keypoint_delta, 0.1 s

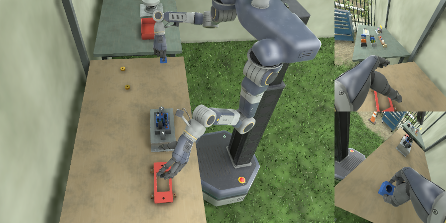R -33 1083 1312, 0 100 0, 7 0 -100, 21, tips 15 21 124, 15 69 125, 7 44 67, -10 40 60, -21 40 54. L -32 932 524, -75 66 -2, -1 3 100, 96, tips 15 12 123, 21 -106 124, 4 -106 125, -13 -107 122, -28 -104 102. Base. Camera 1154, -1 77 63, 100 1 0

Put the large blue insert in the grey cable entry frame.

R500454465501500484499499514t501517496i502483496m500500498r500501498l500501498 L500500500 B500500500
